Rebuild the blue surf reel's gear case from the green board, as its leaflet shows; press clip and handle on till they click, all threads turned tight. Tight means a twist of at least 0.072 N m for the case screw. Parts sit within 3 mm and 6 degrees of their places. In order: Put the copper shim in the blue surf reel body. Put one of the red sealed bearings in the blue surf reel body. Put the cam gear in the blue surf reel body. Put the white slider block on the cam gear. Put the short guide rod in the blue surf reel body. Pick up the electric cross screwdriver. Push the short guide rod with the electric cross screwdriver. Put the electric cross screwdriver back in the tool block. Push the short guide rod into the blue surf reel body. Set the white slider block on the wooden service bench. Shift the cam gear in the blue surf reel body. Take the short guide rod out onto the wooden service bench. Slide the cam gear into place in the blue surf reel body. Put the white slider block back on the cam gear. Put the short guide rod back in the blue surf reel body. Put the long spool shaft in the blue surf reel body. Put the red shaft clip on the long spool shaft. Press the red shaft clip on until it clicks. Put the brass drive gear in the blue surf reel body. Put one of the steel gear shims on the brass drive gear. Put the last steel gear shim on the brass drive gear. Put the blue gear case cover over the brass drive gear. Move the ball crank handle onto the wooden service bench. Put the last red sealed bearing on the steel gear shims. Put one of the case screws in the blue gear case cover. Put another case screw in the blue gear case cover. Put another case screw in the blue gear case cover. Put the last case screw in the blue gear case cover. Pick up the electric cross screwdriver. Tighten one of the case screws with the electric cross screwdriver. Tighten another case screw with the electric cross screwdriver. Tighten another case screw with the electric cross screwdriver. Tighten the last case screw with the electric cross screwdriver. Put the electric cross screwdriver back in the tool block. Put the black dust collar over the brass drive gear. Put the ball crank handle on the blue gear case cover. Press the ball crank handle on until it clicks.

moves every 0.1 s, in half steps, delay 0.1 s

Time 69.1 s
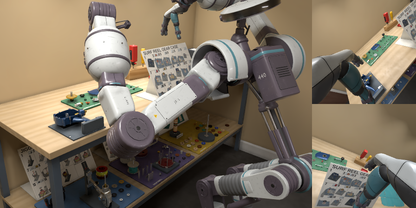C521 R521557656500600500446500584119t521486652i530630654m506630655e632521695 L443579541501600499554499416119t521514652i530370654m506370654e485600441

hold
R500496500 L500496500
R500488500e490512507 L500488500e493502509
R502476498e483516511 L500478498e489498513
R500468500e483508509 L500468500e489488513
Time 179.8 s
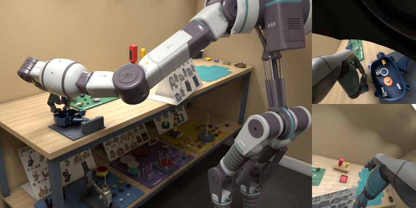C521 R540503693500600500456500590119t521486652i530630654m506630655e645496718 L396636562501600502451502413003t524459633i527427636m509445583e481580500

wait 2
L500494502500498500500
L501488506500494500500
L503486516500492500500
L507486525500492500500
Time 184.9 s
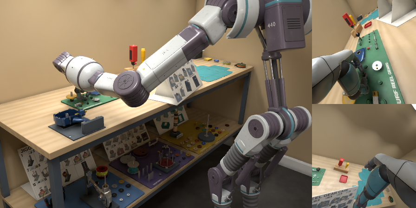C521 R540503693500600500456500590119t521486652i530630654m506630655e645496718 L409641619500600502467502406010t524463633i526421636m509446588e479592522

hold
L500494500
L500486500
L500476500m500500501
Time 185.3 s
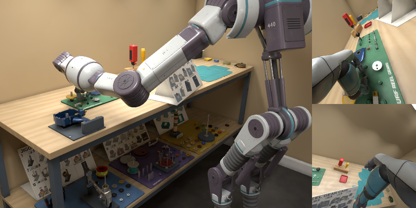C521 R540503693500600500456500590119t521486652i530630654m506630655e645496718 L409640619500600502467502406010t524464633i526420636m509446592e479592522

L500466500
L500456500
L500452500
L500468500
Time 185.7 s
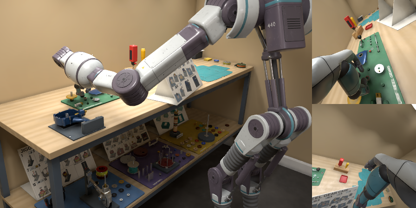C521 R540503693500600500456500590119t521486652i530630654m506630655e645496718 L409633619500600502467502406010t524464633i526420636m509446593e478590521

L500486500
hold
hold
hold
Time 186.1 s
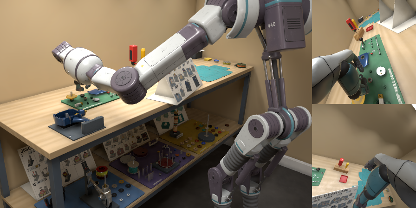C521 R540503693500600500456500590119t521486652i530630654m506630655e645496718 L409629619500600502467502406010t524464633i526420636m509446593e477588520

hold
Lt500503505i498495506
Lt500517515i496480516
Lt501535520i495462518
Lt501542514i498462511
Lt499533504i500471501
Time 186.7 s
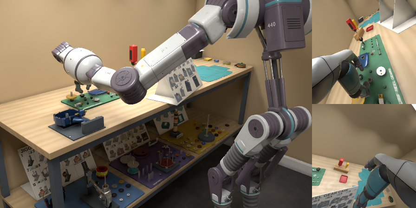C521 R540503693500600500456500590119t521486652i530630654m506630655e645496718 L409629619500600502467502406037t525480648i522399652m509446593e477588521

Lt497518498
Lt497507498
hold
hold
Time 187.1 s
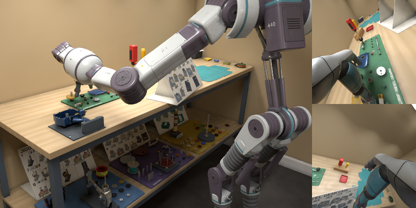C521 R540503693500600500456500590119t521486652i530630654m506630655e645496718 L409629619500600502467502406083t522513652i522372653m509446593e477588521

hold
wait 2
L500496500500498500500t499495501i499501500
L500492500500496500500t499492501i499504501
L500488500500494500500t500489501i500507501
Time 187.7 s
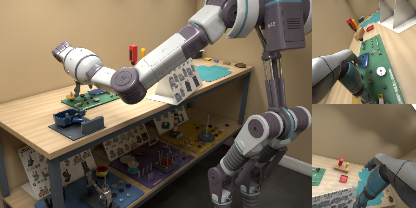C521 R540503693500600500456500590119t521486652i530630654m506630655e645496718 L409628619500600502468502405081t522511653i522375654m509446593e477588520

L500486500500494500500t500489500i500508500
L498488500502494500500t500489500i500508499
L498490500502492500500t500489500
L500494500500492498500t500489500i500505499
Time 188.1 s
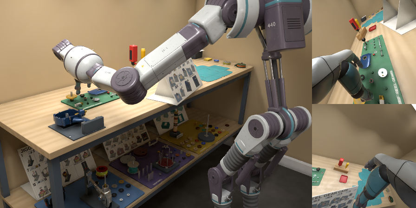C521 R540503693500600500456500590119t521486652i530630654m506630655e645496718 L408626620500600503472503404061t521497653i521387655m509446593e477588519

L500494500500492498500t500489500i500507500
L498496498500490500500t500489500i500510500
L498496498500490500500t500489500i500511500
L500498500500490500500t500491500i500511500
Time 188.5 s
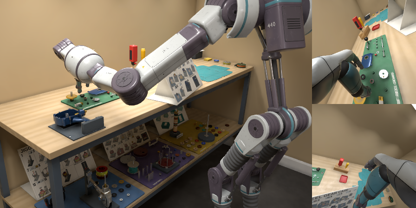C521 R540503693500600500456500590119t521486652i530630654m506630655e645496718 L408625619501600503479503402043t521484653i521396655m509446593e478589518

L500498500500490500500t500491500i500511500
L500502500500490500500t500492500i501511500
L498502500500490502500t500492500i501511500
L498504500500490500500t500496500i501507500
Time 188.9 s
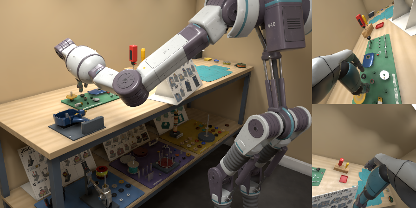C521 R540503693500600500456500590119t521486652i530630654m506630655e645496718 L408624619501600503487503401026t521473653i522409655m509446593e479589517

L498504498502490500500m500500499
L498506498502490500500t500501500m499500500
L500508498500492500500t500498500i500503500
L500510500500492500500t500499500i500501500
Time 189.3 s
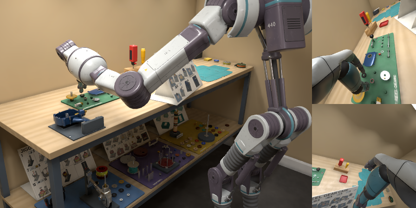C521 R540503693500600500456500590119t521486652i530630654m506630655e645496718 L408625619501600504494504400021t521471653i523414655m508446593e481591516

L500512500500492500500t500495499i500504499m500500499
L500512500500492500500t500499500i500501500m501500500
L500512500500494502500
L500510500t500497500i500503500m500500499
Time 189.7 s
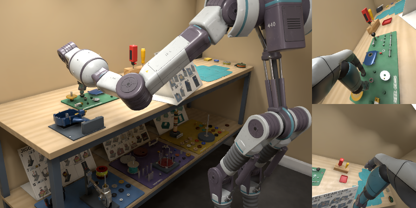C521 R540503693500600500456500590119t521486652i530630654m506630655e645496718 L408628619501600503500503400016t521468653i523417654m509446592e482593515

L500506500500498500500t500499500i500501500m500500501
Lt500499500i500501500
Li500499500m500500501
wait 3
L506524499
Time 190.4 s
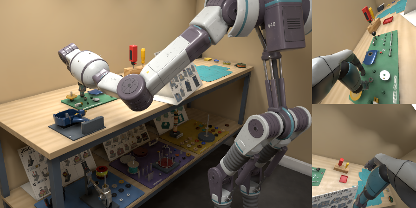C521 R540503693500600500456500590119t521486652i530630654m506630655e645496718 L408629619500600504501504400015t521467653i523418655m509446593e483594515

L512546498
L510546498
L504530499500500502500
L500516500
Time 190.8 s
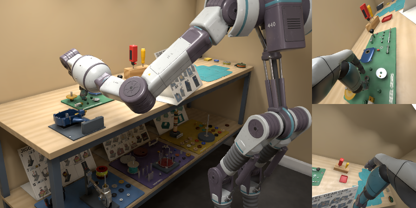C521 R540503693500600500456500590119t521486652i530630654m506630655e645497718 L409636619500600504501504400015t521467653i523418655m509446593e486596515

L500508500
hold
Lt500498500i500501500
Lt500495500i500504500
hold
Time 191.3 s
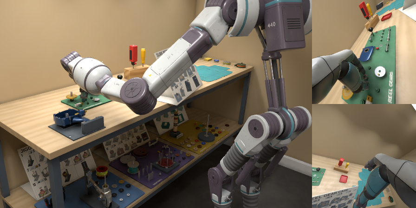C521 R540503693500600500456500590119t521486652i530630654m506630655e645496718 L409638619500600504501504400015t522467653i523418655m509446593e487597515

Lt500496500i501504500
Lt500496500i501504500
Lt500496500
Lt500496500i500504500
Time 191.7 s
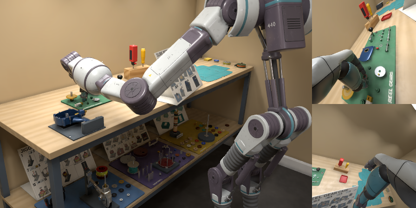C521 R540503693500600500456500590119t521486652i530630654m506630655e645496718 L409638619500600504501504400007t522462653i524422655m509446593e487597515

Lt499500500i499500500
Lt500497499i500504499m500500499
Lt500493498i501507498m500501496
Lt501491497i501508497
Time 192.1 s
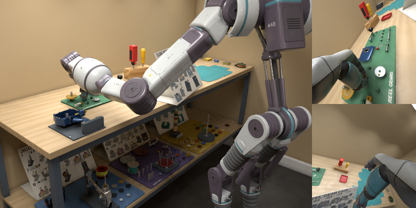C521 R540503693500600500456500590119t521486652i530630654m506630655e645496718 L409638619500600504501504400005t521460653i524424655m509446593e487597515

L500496500m500500496
L500488500t501491498i501508498m500500496
L500478500m500500496
L500472500m500500496
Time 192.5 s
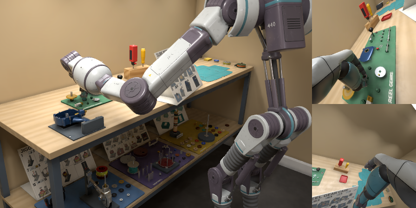C521 R540503693500600500456500590119t521486652i530630654m506630655e645496718 L409637619500600504501504400003t521459653i524425654m509446588e486597515

L500468500
L500466500m500500496
L500476500
L500490500m500500496
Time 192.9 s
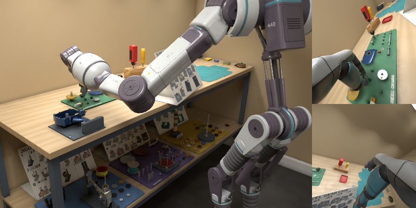C521 R540503693500600500456500590119t521486652i530630654m506630655e645496718 L409631619499600504501504400003t521459653i524425655m509446584e485594514

L500498500
hold
Lm500498498
hold
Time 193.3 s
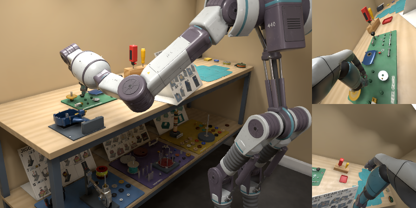C521 R540503693500600500456500590119t521486652i530630654m506630655e645496718 L409629619500600504501504400003t521459653i524425655m509446580e484594514

L496496499
L475480497
L450460493
L433446482502502500500
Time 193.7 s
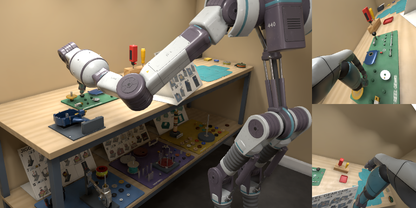C521 R540503693500600500456500590119t521486652i530630654m506630655e645496718 L406626618499600504501504400004t521459653i524425655m509444578e483593514

L429444471
L433446458502500500500
L443452448502500500500
L451458438504500501500
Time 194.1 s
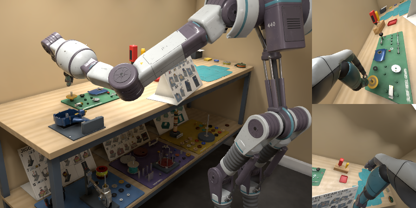C521 R540503693500600500456500590119t521486652i530630654m506630655e645496718 L391615611500600505500505400004t521459653i524425655m509444578e475584517

L458464429504500501500
L466472421
L474478417502500500500
L483486414504500499500
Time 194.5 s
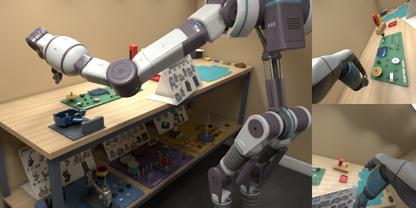C521 R540503693499600500456500590119t521486652i530630654m506630655e645496718 L383607595500600509500509400004t521459653i524425655m509444578e473579513

L491492412504500499500
L501498410502500500500
L509504411502500500500
L520512415502502500500
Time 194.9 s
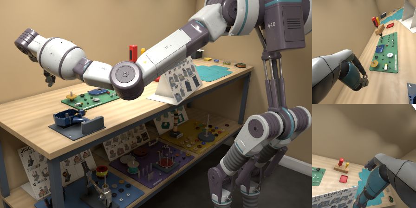C521 R540503693500600500456500590119t521486652i530630654m506630655e645496718 L381606576500599512500512401004t521459653i524425655m509444578e477579506

L527520417502502500500
L536528424502500500500
L544532431502500498500
L552538441502500498500
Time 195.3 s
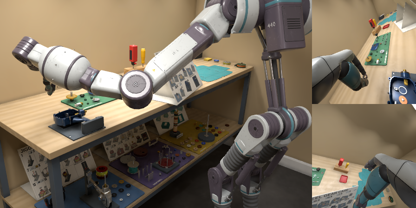C521 R540503693500600500456500590119t521486652i530630654m506630655e645496718 L388610559500599515500515401004t521459653i524425655m509444578e486585498

L560544450502500500500
L572554460502502500500
L574554472
L558542485
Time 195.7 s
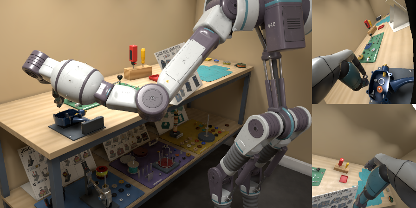C521 R540503693500600500456500590119t521486652i530630654m506630655e645496718 L402620549499599517499517401004t521459653i524425655m509444578e500594491

L536526495
L516514499502500498500
hold
L500502500
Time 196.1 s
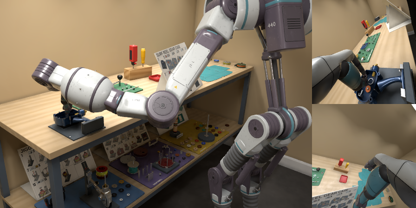C521 R540503693500600500456500590119t521486652i530630654m506630655e645496718 L408625548500598517499517402004t521459653i524425655m509444578e509600489

L500500502
hold
hold
hold
L502516500
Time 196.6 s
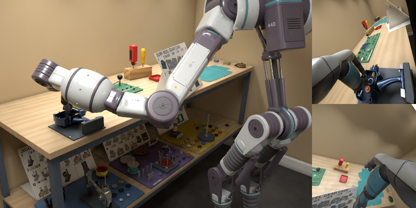C521 R540503693500600500456500590119t521486652i530630654m506630655e645496718 L409625548500598518499518402004t521459653i524425655m509444578e509600489

L504530501t502492498
L504532501
L500522500
L500512500498500500500
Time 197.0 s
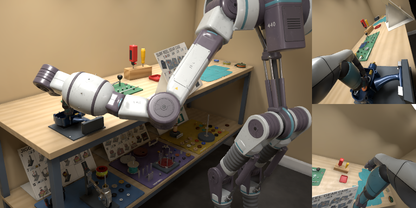C521 R540503693500600500456500590119t521486652i530630654m506630655e645496718 L409631548500598518499518402004t522459653i524425655m509444578e510601490

L500506500
hold
hold
L500500500
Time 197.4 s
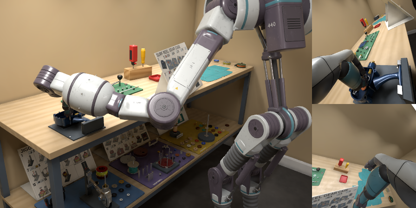C521 R540503693500600500456500590119t521486652i530630654m506630655e645496718 L409631548500599517499517401004t522458653i524425655m509444578e510601490

L500498500
hold
L500498500
hold
L500498500
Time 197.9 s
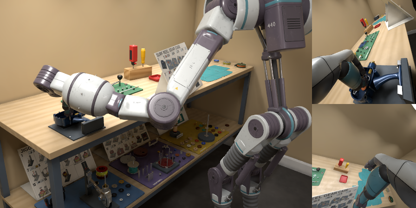C521 R540503693500600500456500590119t521486652i530630654m506630655e645496718 L409631548500599517499517401004t522459653i524425655m509444578e510601490

hold
hold
L498502500
L496504501502498500500
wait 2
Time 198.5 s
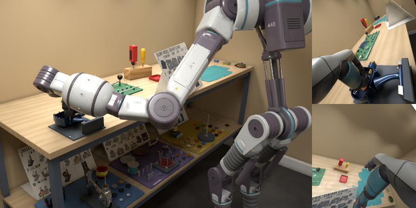C521 R540503693500600500456500590119t521486652i530630654m506630655e645496718 L409631548500598518500518402004t522459653i524425655m509444578e510601490

hold
hold
Lt501494498i501507498
Lt500498499i500502499
L500502500t500501500i500499500
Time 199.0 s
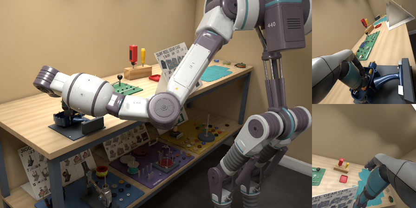C521 R540503693500600500456500590119t521486652i530630654m506630655e645496718 L409631548500598518500518402004t522459653i524424655m509444578e510601490

hold
Lt500501500
Lt500502500i500499500
Lt500503500
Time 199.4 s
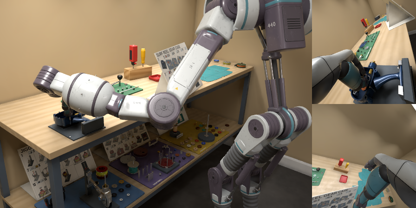C521 R540503693500600500456500590119t521486652i530630654m506630655e645496718 L409631548500598518500518402006t522459653i524423655m509444578e510601490

Li500499500
Lt500503501
L500496500t501503501
L500488500t501504501
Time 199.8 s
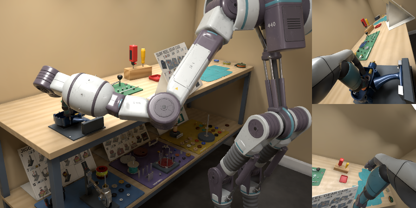C521 R540503693500600500456500590119t521486652i530630654m506630655e645496718 L409631548500598518500518402007t522461653i524421655m509444578e510601490

L500476500m500500502
L500466500t499500500m500501506
L500454500m500501505
L500450500m500501508
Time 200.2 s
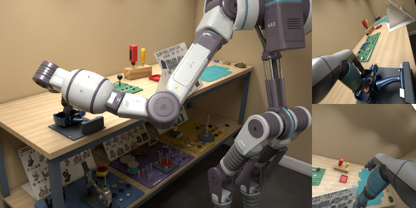C521 R540503693500600500456500590119t521486652i530630654m506630655e645496718 L409626548500598518500518402010t522464653i524421655m509445582e510600489

L500466500m500499505
L500486500m500499505
Lm500500503
Lm499500503
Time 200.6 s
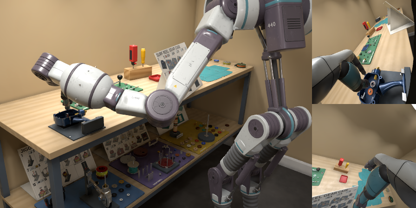C521 R540503693500600500456500590119t521486652i530630654m506630655e645496718 L409619548500598517500517402010t522463653i524421655m509445588e508598488

hold
Lm500500502
L500500502
L501496504m500501502
L502492508498498500500
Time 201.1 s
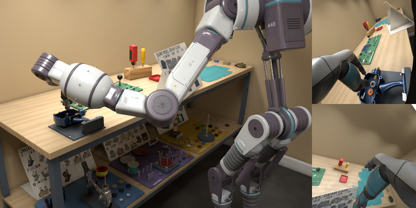C521 R540503693500600500456500590119t521486652i530630654m506630655e645496718 L409619548500598518500518402009t522463653i524421655m509445592e508598488

L504488520498496500500
L506488531496496501500
L508490543496494501500
L510492553496494501500
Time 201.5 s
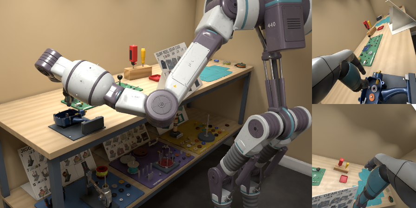C521 R540503693500600500456500590119t521486652i530630654m506630655e645496718 L410617553500599515503515401009t522463653i524421655m508446593e508598489

L514496562496494501500
L515496566496492501500
L516498574498492498500
L517500578498492498500
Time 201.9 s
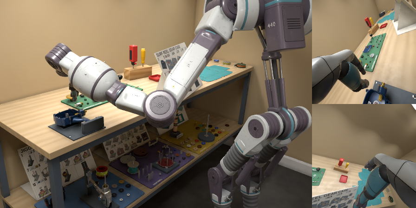C521 R540503693500600500456500590119t521486652i530630654m506630655e645496718 L413616567499599512508512401009t522463653i524421655m508446593e507600491

L515502581496492501500
L516504582496494501500
L516506584496492501500
L516508584496492501500
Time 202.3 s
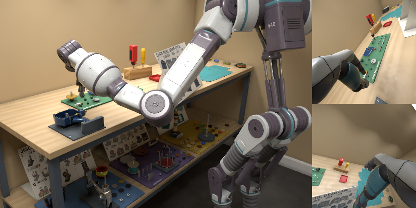C521 R540503693500600500456500590119t521486652i530630654m506630655e645496718 L416617584499600508514508401009t522463653i524421655m508446593e505601495

L517510580496492499500
L517510576498492498500
L516514570498494500500e488512535
L513516567498494500500
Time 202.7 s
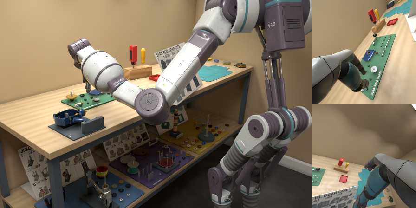C521 R540503693500600500456500590119t521486652i530630654m506630655e645496718 L420620603499600503520504402009t522463653i524421655m508446593e500603503

L511518559498494500500
L509520549498494500500
L509524537498494500500
L507524527498496500500
